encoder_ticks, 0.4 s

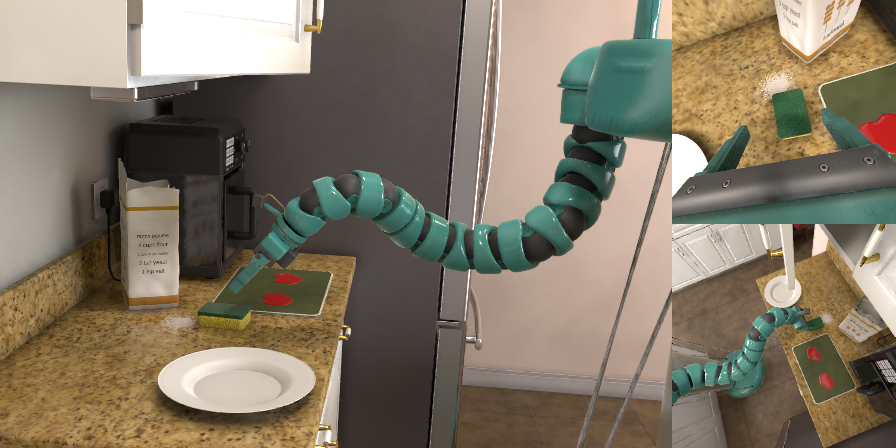R joints -49 14 29 21 29 -32 -148, 781 28 103, 65 1 -76, 2 -100 0, 100. Torso joints 724. Camera 370 1427 545, 16 -96 -22, -98 -17 5
1488,2203,2382,2289,2373,1688,366,100,724

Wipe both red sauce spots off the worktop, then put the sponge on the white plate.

1470,2202,2374,2267,2348,1714,342,100,724
